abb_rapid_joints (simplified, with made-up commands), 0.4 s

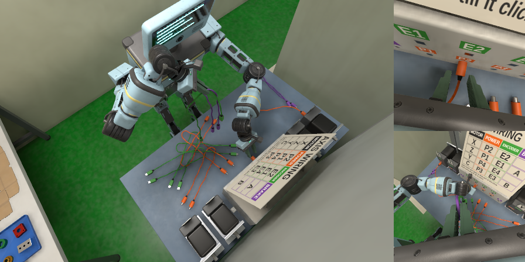R joints 139 31 -57 97 105 -96 27, 434 -80 546, 40 47 -79, 77 -64 0, 6. L joints 98 14 -85 77 47 -75 68, 647 45 75, 52 0 -86, 1 -100 0, 31. Torso joints 440. Base. Camera 807 -381 1198, -37 23 -90, 64 76 -7
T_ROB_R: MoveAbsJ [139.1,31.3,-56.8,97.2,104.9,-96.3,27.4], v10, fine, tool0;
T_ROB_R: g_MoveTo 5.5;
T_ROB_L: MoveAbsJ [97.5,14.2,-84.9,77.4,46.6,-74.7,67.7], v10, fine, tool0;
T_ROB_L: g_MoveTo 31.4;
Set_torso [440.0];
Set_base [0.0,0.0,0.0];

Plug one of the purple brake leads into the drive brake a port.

T_ROB_R: MoveAbsJ [139.2,31.3,-56.9,97.2,104.9,-96.3,27.5], v10, fine, tool0;
T_ROB_R: g_MoveTo 0.2;
T_ROB_L: MoveAbsJ [98.8,28.8,-82.2,100.4,49.2,-81.8,70.5], v300, fine, tool0;
Set_base [0.2,0.0,0.0];
